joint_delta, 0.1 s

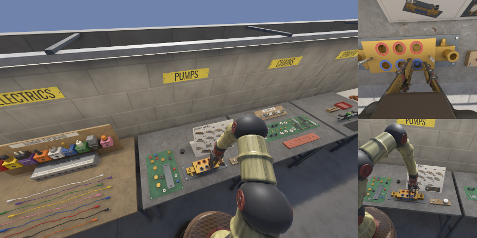R joints 7 29 40 91 0 20 -28, 546 -62 77, 0 0 -100, 36 -93 0, 31. Torso joints 414. Base. Camera 62 196 1057, 72 5 -69, 7 -100 0

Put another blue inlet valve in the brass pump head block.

R499485497509499509502500 B500500500
